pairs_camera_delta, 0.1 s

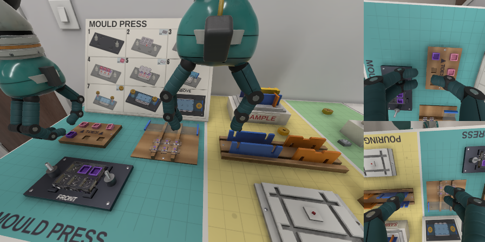R 39 -1 220, 0 82 57, -99 -8 12, 79, tips 0 -49 145, 12 47 147, -12 47 147. L -256 18 300, -1 83 56, 15 -56 82, 22, tips 0 20 130, 12 -19 131, -12 -19 131. Base. Head -12 34. Camera 241, 0 -82 -57

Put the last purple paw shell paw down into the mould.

R: position x=+0 y=+0 z=+0 grip=+1 thumb thumb_x=+0 thumb_y=+0 thumb_z=+0 index index_x=+0 index_y=+0 index_z=+0 middle middle_x=+0 middle_y=+0 middle_z=+0 | L: position x=-26 y=-8 z=+29 rotation rx=+0.4 ry=-0.1 rz=+0.2 grip=-1 thumb thumb_x=+0 thumb_y=+0 thumb_z=+0 index index_x=+0 index_y=+0 index_z=+0 middle middle_x=+0 middle_y=+0 middle_z=+0 | base forward=+0 left=+0 turn_left=+0.0
